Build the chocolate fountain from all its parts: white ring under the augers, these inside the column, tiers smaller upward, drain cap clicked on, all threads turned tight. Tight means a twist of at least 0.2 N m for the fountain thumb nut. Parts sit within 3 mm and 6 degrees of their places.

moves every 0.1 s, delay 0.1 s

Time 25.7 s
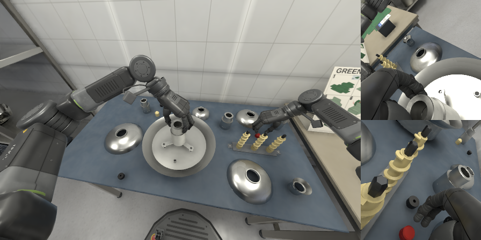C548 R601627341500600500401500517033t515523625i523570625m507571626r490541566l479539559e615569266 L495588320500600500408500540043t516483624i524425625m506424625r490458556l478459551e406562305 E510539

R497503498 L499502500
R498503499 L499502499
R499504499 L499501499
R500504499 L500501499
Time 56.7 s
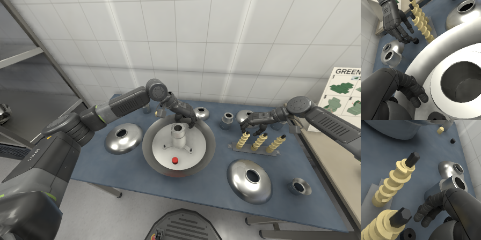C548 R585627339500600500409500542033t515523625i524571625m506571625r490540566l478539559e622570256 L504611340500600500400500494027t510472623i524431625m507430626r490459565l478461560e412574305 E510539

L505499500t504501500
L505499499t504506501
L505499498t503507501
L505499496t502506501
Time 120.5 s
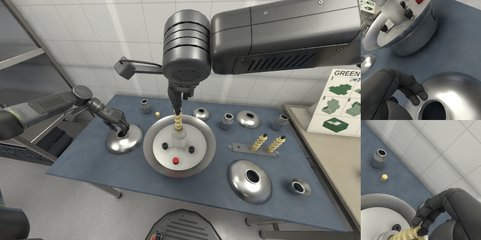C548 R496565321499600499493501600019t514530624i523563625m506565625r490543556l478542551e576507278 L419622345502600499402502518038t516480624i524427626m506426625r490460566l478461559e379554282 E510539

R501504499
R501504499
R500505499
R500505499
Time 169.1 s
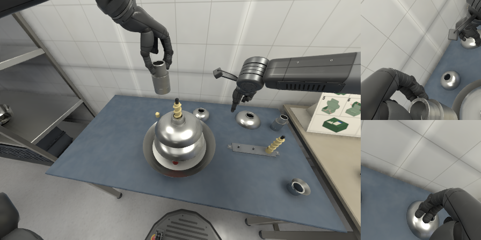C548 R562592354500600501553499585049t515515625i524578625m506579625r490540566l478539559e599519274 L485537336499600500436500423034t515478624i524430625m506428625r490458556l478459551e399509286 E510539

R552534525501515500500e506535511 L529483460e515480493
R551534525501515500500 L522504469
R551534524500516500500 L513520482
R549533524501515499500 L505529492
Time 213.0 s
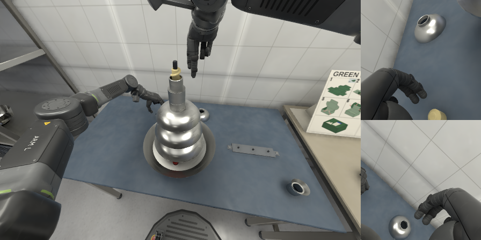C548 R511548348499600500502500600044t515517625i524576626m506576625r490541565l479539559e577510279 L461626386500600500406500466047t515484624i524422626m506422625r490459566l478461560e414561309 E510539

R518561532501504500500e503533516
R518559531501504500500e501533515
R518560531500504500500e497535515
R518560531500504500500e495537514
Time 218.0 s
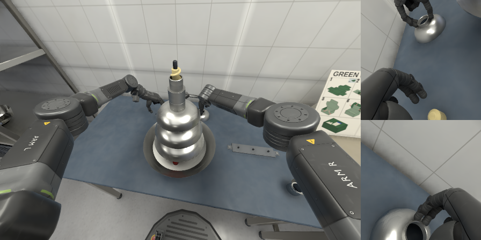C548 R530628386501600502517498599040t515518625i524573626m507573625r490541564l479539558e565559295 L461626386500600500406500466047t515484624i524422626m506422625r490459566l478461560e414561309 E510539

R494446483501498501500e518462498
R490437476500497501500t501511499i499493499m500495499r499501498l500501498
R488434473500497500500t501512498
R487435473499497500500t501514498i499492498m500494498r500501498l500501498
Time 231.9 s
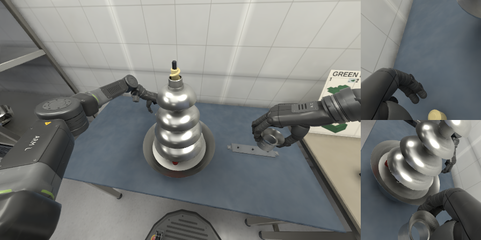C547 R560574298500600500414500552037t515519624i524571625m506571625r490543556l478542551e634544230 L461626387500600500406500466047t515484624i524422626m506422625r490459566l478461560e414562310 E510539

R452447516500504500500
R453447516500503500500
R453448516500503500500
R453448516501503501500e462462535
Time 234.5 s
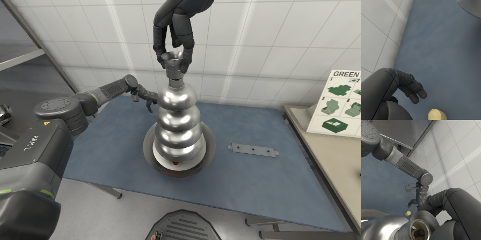C548 R497531321500600500423500564037t516519624i524571625m506571625r490543556l478542551e583505274 L461626386500600500406500466047t515484624i524422626m506422625r490459566l478461560e414561309 E510539

hold
Lt500497500i500504500m500503500
R501500498 L501501499t500495500i500505500m500505500
R502501498 L501503498t500495500i500505500
R502503499 L501504498t500499500i500501500m501500500
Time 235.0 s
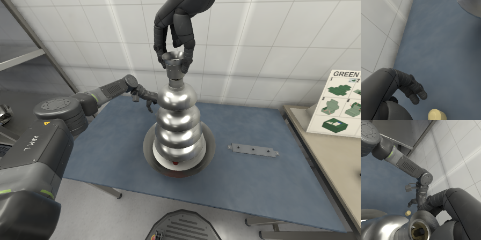C548 R497531321500600500423500564037t516519624i524571625m506571625r490543556l478542551e584505274 L461626386500600500406500466042t515482624i524426626m506425625r490459566l478461560e415561309 E510539

R501503499 L500504499t500494499i500504499m500503499r500500499l501500499
R501503498 L501504499t500498500i500501500m500502500l501500500
R501503498 L501504499t500495499i500504499m500503499l500500499
R501503498e501499499 L501504499t501488498i499506499m500506499r500500497l500500498
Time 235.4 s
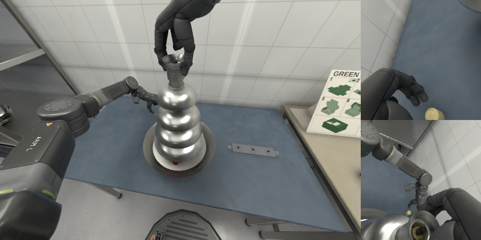C548 R497532321500600500423500564037t516519624i524571625m506571625r490543556l478542551e584506274 L461628386500600500406500466033t515477624i524429625m506428625r490459566l479461559e415563309 E510539

R501504498t500517497 L500504498t500501500i500499500m500500501r500500501l500499500
R501502499 L501504498m500499501r500500501l500500501
R501502499 L501504498
R501502498 L501504499
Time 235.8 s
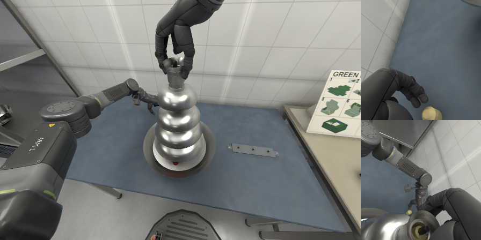C548 R497534321500600500423500564037t515519624i524571625m506571625r490543556l478542551e585506274 L461631386500600500406500466030t516475624i523430625m506430625r490460566l479461559e416564309 E510539

R501503498 L501504499
R501503498 L501504499
R501503498 L501504499
R502503498 L500504499
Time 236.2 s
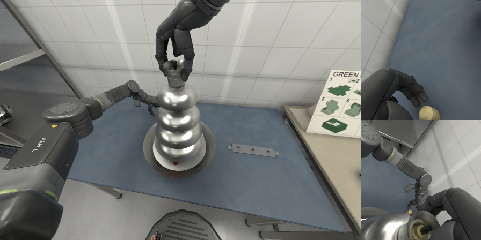C548 R497536321500600500423500564037t515519624i524571625m506571625r490543556l478542551e585507274 L461633386500600500406500466034t515477624i524429625m506429625r490459566l478461560e417566309 E510539

R502503499t502518497 L500503498
R501502499 L500501498
R501502499
R501501498 L501499499
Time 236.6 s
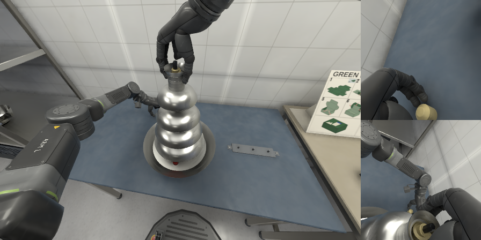C548 R497537321500600500423500564037t515519624i524571625m506571625r490543556l478542551e586507274 L461635386500600500406500466034t515477624i524429625m506429625r490459566l478461560e417567309 E510539

R501501498
hold
hold
R501499499500500500500
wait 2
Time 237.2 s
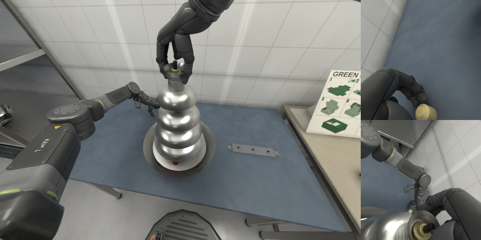C547 R497537321500600500423499564037t515519624i524571625m506571625r490543556l478542551e586508274 L461635386500600500406500466034t515477624i524429625m506429625r490459566l478461560e417567309 E510539

R501499498
hold
R501499499
hold
Rt503518496
hold
Rt502513498i499493499m500493498 Lt500497500i500502500m500503500
Rt500504500i500498500m500498500 Lt500496500i500504500m500505500
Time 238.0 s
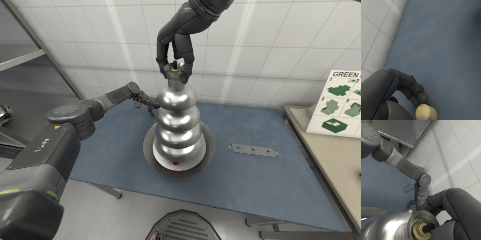C547 R497537321500600500423499564037t516519624i524571625m506571625r490543556l478542551e586508275 L461635386500600500406500466034t515477624i524429625m506429625r490459566l478461560e417567309 E510539

Rt499499500i500501500m500501500 Lt500496500i500504500m500505500
Rt499499500i500501500m500502500 Lt500496500i500504500m500505500
Rt499498500i500502500m500502500 Li500504500m500505500
Rt500498500i500502500m500502500 Lt500497500i500504500m500505500
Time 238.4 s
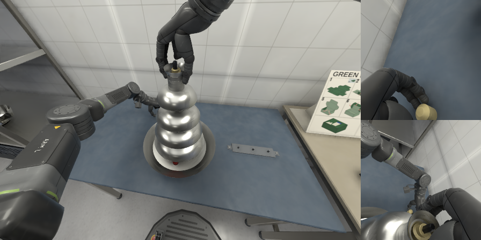C547 R497537321500600500423499564041t516517624i524573626m506573625r490543556l478542551e586508275 L461635386500600500406500466025t515473624i524433625m506435625r490459566l478461560e417567309 E510539

Rt500494500i500507500m500507500r500499502l500499501 Lt499502500i500504500m500501500
Rt500490500i500512500m500512500r500498504l501498503 Li500504500
Rm500511500r501497505l501498506 Li500505500
Rt500495500r500499506l500499504 Lt500499500i500501500m500501500
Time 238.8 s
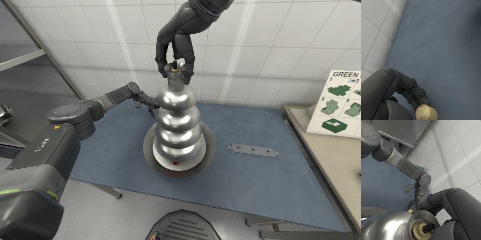C547 R497537321500600500423500564054t515511624i524580626m506580626r490542558l478541552e586508275 L461635386500600500406500466022t515474624i524437625m506437626r490459566l478461560e417567309 E510539

Rl500500502 Lt501494499i500501499m500503499r500500499l501500499
Rr500500504l500500502 Lt501493499r500500497l501499498
R501496498r500500502 L501495498m500503499l501500497
R501484498r500500502 L502483496t501494499i499503500m500504499r500500497
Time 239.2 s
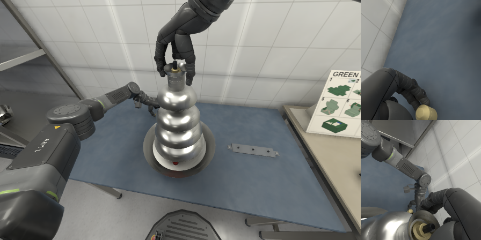C547 R497537321500600500423500564065t515506624i524586626m506586626r490541564l478540557e586508274 L461635386500600500406500466020t515473624i524438625m506438625r490459565l479461559e417567309 E510539

R501471497l501500501 L504468493t501493498i499504499r500500497l500500498
R503460497500501499500 L508452485t500492498m500504498r500500497l500500498
R507460496500502499500l501500501 L513444476t500491498i499505499m500505498r500500497l501499498e473466490
R518470494500504500500l500499501e504489488 L516439471r500500497l501499498e474463488
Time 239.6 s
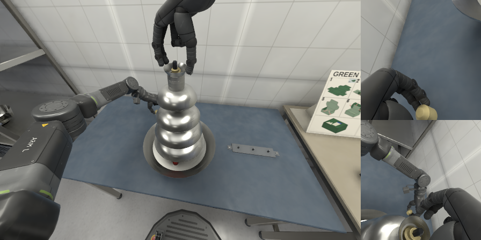C548 R497528321500600500424500565065t515506624i524586626m506586626r490541565l479540558e583505273 L462625384500600500406500466019t515472624i524439625m506438625r490460561l479461556e411561308 E510539

R532486492500507500500e522495484 L517439469t501490498l500499498e479465488
R548504489500510500500e539503480 L518439469t501489498m499506498r500499497l500500498e484468489
R557517486500512500500e549511476 L518439470t501488497i499505498l500499498e488469489
R560529485500513500500e552517473 L517439470e492471489
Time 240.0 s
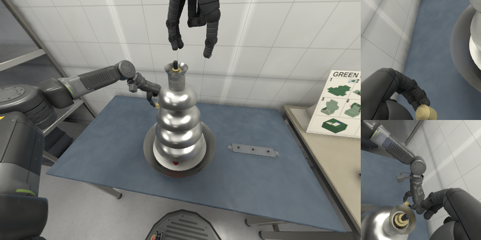C547 R508521319500600500430500571065t515506624i524586626m506586626r490541566l478539559e591502267 L469600372500600501406500466019t515472624i523439626m506438625r490459558l479460553e402546303 E510539

R558535486500513500500e550521471 L517437470r499499499l500499499e494472490
R556538486500513500500e547525470 L517438469i500506498l500499499e497472491
R556538486499513500500e543527468 L516440470e500473492
R557537485499513500500e540529465 L516438470r500499499e503472492
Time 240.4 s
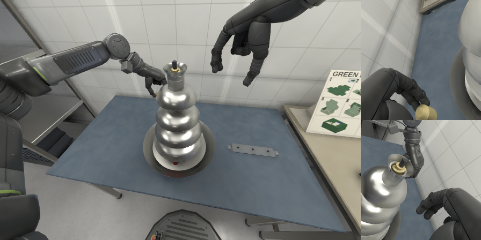C547 R531535313500600501444499583065t515506624i524586626m506586626r490541566l478539559e611510255 L475576361500600500406500466018t515472624i523439625m506439625r490458556l478459551e398534299 E510539

R558538485500512499500e537531462 L517438469e505472493
R558538486500512499500 L517438469e508473494
R557537486500513500500 L517438469e510471493
R552536487500512500500 L516439470e513471493
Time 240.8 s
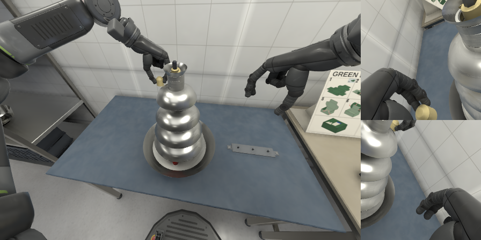C547 R554550308500600501459500591065t515506624i524586626m506586626r490541566l478539559e626523240 L481552349500600500406500466018t515472624i524439625m506438625r490457556l478458551e400523296 E510539

R546534488500511499500 L517439470e516469492
R532529492499507499500 L517442467e516470491
R518522495500504499500 L518447465e516471490
R506513498 L518458463
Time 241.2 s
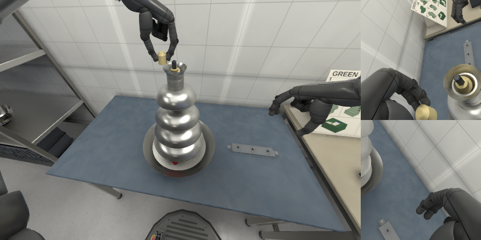C547 R573564303500600500473500596065t515506624i524586626m506586626r490541566l478539559e633536226 L488528337500600500406500466018t515472624i524439625m506438625r490457556l478458551e405511293 E510539

L517471466
R498499500500500500500 L513487473
R498498499 L508499483
L503503492
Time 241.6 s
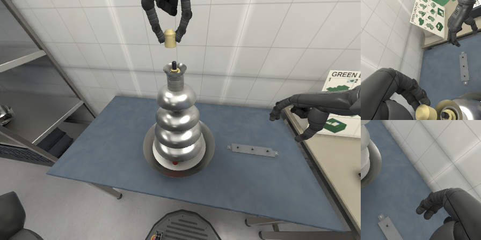C547 R575568303500600500474500597065t515506624i524586626m506586626r490541566l478539559e634538224 L495516324500600500406500466018t515472624i524439625m506438625r490457556l478458551e409504290 E510539

hold
hold
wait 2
R498499500 L498500499
R497499500 L497500499
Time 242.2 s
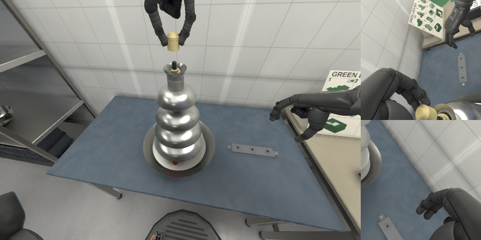C547 R574568303500600500474500597065t515506624i524586626m506586626r490541566l478539559e634538224 L496517322500600500406500466018t515472624i524439625m506438625r490457556l478458551e409504289 E510539

hold
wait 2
L499499499
L499501499
L499503499
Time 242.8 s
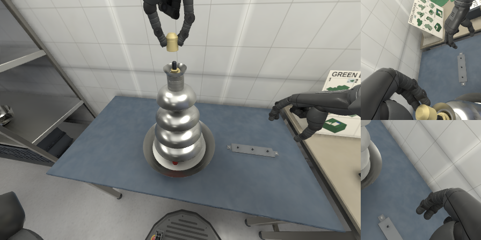C547 R574568303500600500474500597065t515506624i524586626m506586626r490541566l478539559e634538225 L496517322500600500406500466018t515472624i524439625m506438625r490457556l478458551e409504289 E510539

L499505500
L499504500
L499504499
L499504499
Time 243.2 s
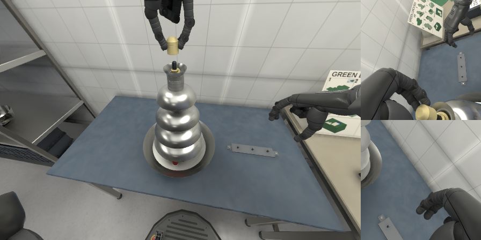C547 R574568303500600500474500597065t515506624i524586626m506586626r490541566l478539559e634538225 L496519322500600500406500466018t515472624i524439625m506438625r490457556l478458551e408505290 E510539

L499505499
L499505499
L499505499
L499505499
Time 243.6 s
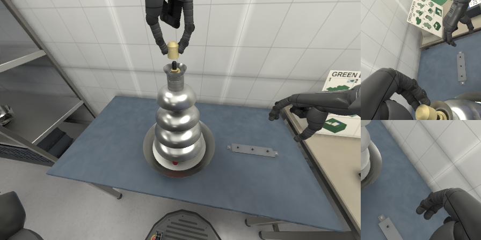C547 R574568303500600500474500597065t515506624i524586626m506586626r490541566l478539559e634538225 L496521322500600500406500466018t515472624i524439625m506438625r490457556l478458551e407506290 E510539

L499505499e498500498
L499505499
L499504499
R499498499 L499504499
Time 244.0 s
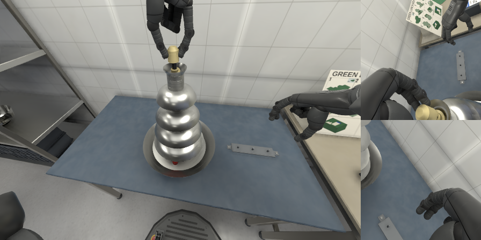C547 R574568303500600500474500597065t515506624i524586626m506586626r490541566l478539559e634538224 L496523322500600500406500466018t515472624i524439625m506438625r490457556l478458551e407506289 E510539

L499504499
L499505499t500489497r500499500
L499505499
L499505499
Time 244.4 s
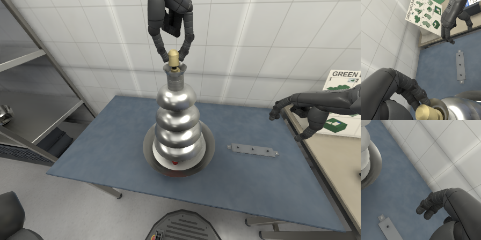C547 R574568303500600500474500597065t515506624i524586626m506586626r490541566l478539559e634537225 L496525322500600500406500466018t515472624i524439625m506438625r490457556l478458551e406507290 E510539

L499504499
L499504498
hold
hold
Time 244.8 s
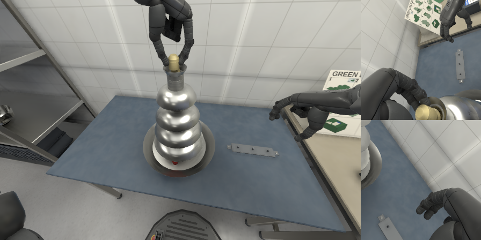C547 R574568303500600500474500597065t515506624i524586626m506586626r490541566l478539559e634537225 L496528322500600500406500466018t515472624i524439625m506439625r490457556l478458551e405508290 E510539

L499499499
hold
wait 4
L499499499t500492498i499504499m500505498
L499498499t500498500i500501500m500501500
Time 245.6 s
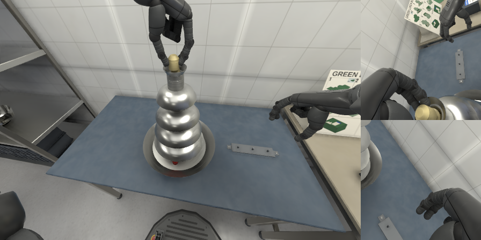C547 R574568303500600500474500597065t515506624i524586626m506586626r490541566l478539559e634537225 L496528322500600500406500466018t515472624i524439625m506439625r490457556l478458551e405508290 E510539

Lt500501500i500499500m500499500
L499495499t500501500i500499500m500498500
L499486499t500501500i500498500m500498500
L497476499t500502500i500497500m500498500
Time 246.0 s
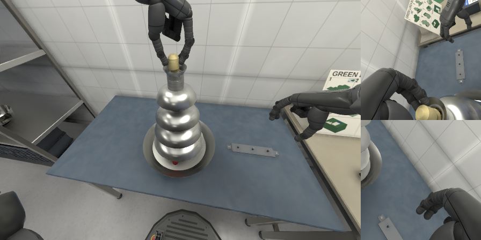C547 R574568303500600500474500597065t515506624i524586626m506586626r490541566l478539559e634537224 L496526322500600500406500466022t514474624i524438625m506437626r490457556l478458551e405508290 E510539

L491473500500498500500t500506500i500492500m500492500r500501502l500501501
L482477501500496500500r500503503l500502504
L467489502500493500500t501503500i500494500r500502507l500501503e481501487
L454501504501490499500t501499500l501501505e468509483
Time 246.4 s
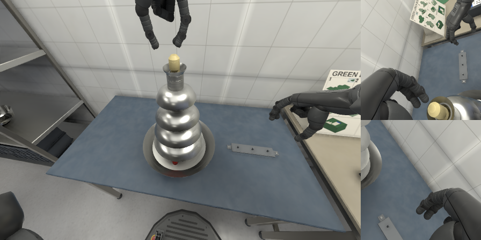C547 R574568303500600500474500597065t515506624i524586626m506586626r490541566l478539559e634537225 L491517322500600500407500463034t514479624i524430625m506429626r490459558l478460553e406505289 E510539

L446517505500488500500r500500503e459520481
L444528505500488500500t500499500r500500502l500500503e457529481
L444536505500488500500r500500502l500500502e458533479
L445537505500488500500e460534476
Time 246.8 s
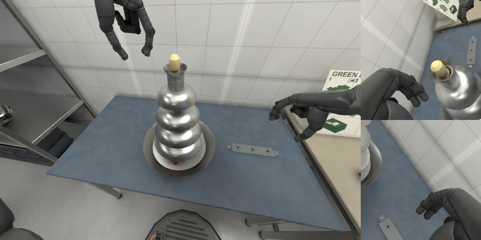C547 R574568303500600500474500597065t515506624i524586626m506586626r490541566l478539559e634537225 L471525325500600500414500448034t515478624i524429625m506429626r490459563l478460557e392512282 E510539

L446537505500488500500r500500502l500500501
L446537504500488500500l500500501
L446538505500488500500
L446538505500488501500
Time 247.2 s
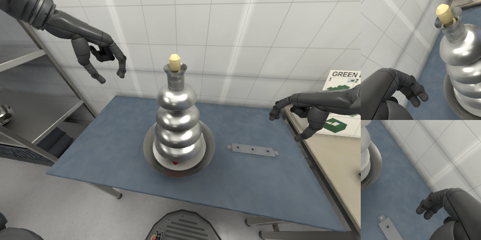C547 R574568303500600500474500597065t515506624i524586626m506586626r490541566l478539559e634538225 L449541327501600500424501435035t515478624i524429625m506428626r490459566l478460559e377527272 E510539

L447537505500488501500l501501501
L447537505500488501500
L451536505500489500500
L456534504500490500500
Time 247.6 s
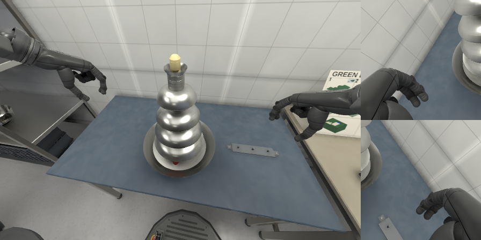C547 R574568303500600500474500597065t515506624i524586626m506586626r490541566l478539559e634538225 L428556330501600500436501423035t515478624i524429625m506428626r490459566l479461560e368542261 E510539

L469529503500493501500
L483523501
L494513501500499501500
hold
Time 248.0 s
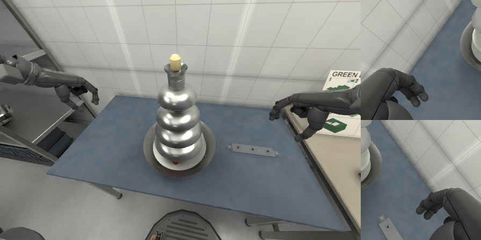C547 R574568303500600500474500597065t515506624i524586626m506586626r490541566l478539559e634538225 L417567331500600500443500418035t515478624i524429625m506428626r490459566l479461560e365551253 E510539

hold
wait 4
L502499500
hold
hold
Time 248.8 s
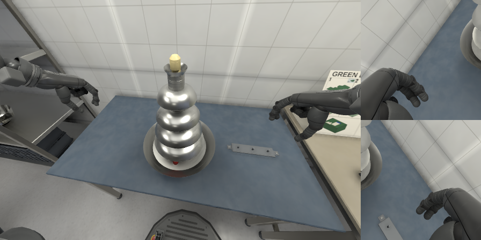C547 R574568303500600500474500597065t515506624i524586626m506586626r490541566l478539559e634537225 L417568331500600500443500418035t515478624i524429625m506428626r490459566l479461560e365552252 E510539

hold
hold
hold
hold
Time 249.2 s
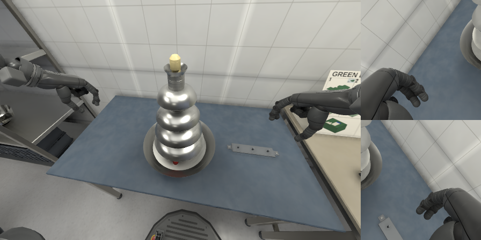C547 R574568303500600500474500597065t515506624i524586626m506586626r490541566l478539559e634537225 L417568331500600500443500418035t515478624i524429625m506428626r490459566l479461560e365552252 E510539

hold
hold
hold
hold
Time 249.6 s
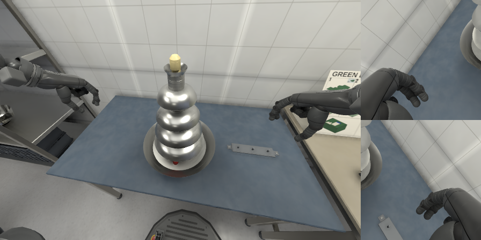C547 R574568303500600500474500597065t515506624i524586626m506586626r490541566l478539559e634537225 L417568331500600500443500418035t515478624i524429625m506428626r490459566l479461560e365552252 E510539

done
